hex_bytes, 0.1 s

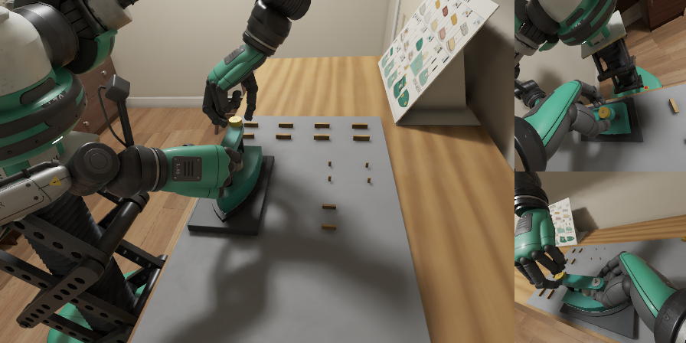R -86 322 469, 15 58 80, 98 -1 -18, 13, tips 15 27 124, 15 64 125, 7 45 63, -10 43 56, -22 42 51. L -68 297 574, 1 100 1, 98 -1 17, 32, tips 15 -23 125, 24 -70 126, 6 -70 125, -10 -41 65, -21 -40 59. Base. Camera 442, -5 60 80, 100 9 0

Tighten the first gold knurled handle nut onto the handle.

800800800800800800FFF80080080080080080080080080080080080080080080080080080080080756BAA7800800800800800800800800800800800800800800800800800800
